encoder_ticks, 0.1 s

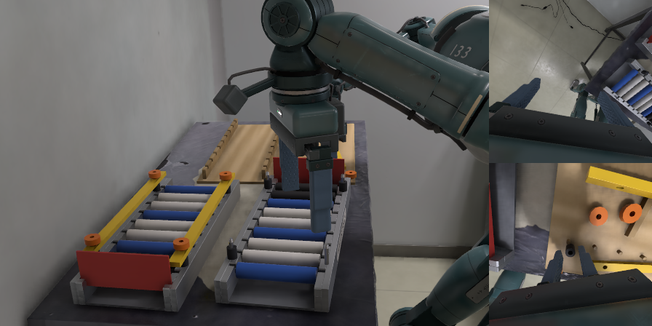R joints 78 81 -98 117 -101 74 12, 355 -373 40, 0 0 -100, 43 -90 0, 30. L joints 130 83 -103 102 -79 115 -139, 355 459 310, -1 0 -100, 35 -93 0, 110. Torso joints 329. Base. Camera 304 1087 590, 17 -92 -35, -98 -16 -6
2933,2969,938,3377,900,2886,2184,30,3531,2994,871,3205,1146,3360,469,110,329,0,0,2048

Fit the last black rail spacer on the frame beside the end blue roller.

2916,2961,930,3368,887,2865,2187,30,3531,2994,871,3206,1146,3360,469,110,329,0,0,2048
